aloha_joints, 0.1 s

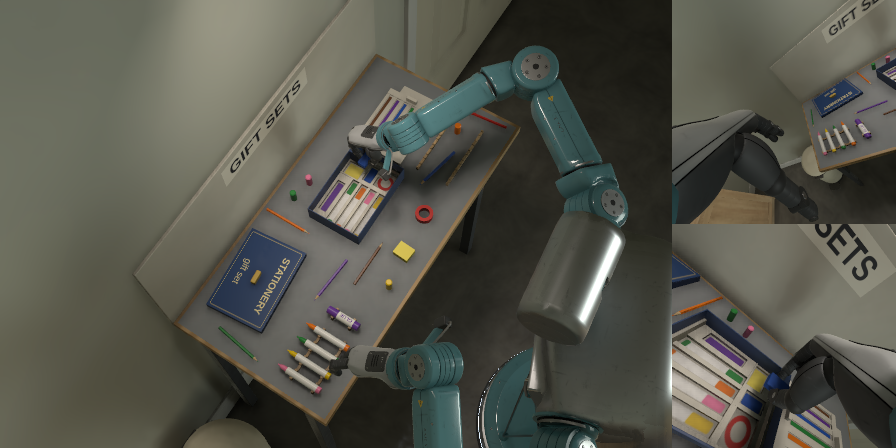R joints 133 58 -120 105 65 -67 76, 613 -352 80, 0 0 -100, 91 -40 1, 7, tips 16 31 124, 16 62 125, 7 44 64. L joints 150 48 -85 113 98 -97 66, 471 188 326, 0 0 -100, -100 0 0, 96, tips 15 12 123, 21 -106 124, 4 -106 125. Torso joints 153. Base. Camera 350 541 1799, 15 -38 -91, -97 -23 -7
[2.620, 0.830, -1.482, 1.970, 1.715, -1.701, 1.153, 1.00, 0.015, 0.012, 0.123, 0.021, -0.106, 0.124, 0.004, -0.106, 0.125, 2.329, 1.019, -2.103, 1.827, 1.137, -1.174, 1.327, 0.07, 0.016, 0.031, 0.124, 0.016, 0.062, 0.125, 0.007, 0.044, 0.064, 0.153, 0.000, 0.000, 0.000]

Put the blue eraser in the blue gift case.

[2.619, 0.830, -1.483, 1.971, 1.714, -1.700, 1.154, 1.00, 0.015, 0.012, 0.123, 0.021, -0.106, 0.124, 0.004, -0.106, 0.125, 2.329, 1.056, -2.124, 1.883, 1.113, -1.125, 1.291, 0.00, 0.016, 0.043, 0.120, 0.018, 0.048, 0.121, 0.006, 0.044, 0.063, 0.153, 0.000, 0.000, 0.000]
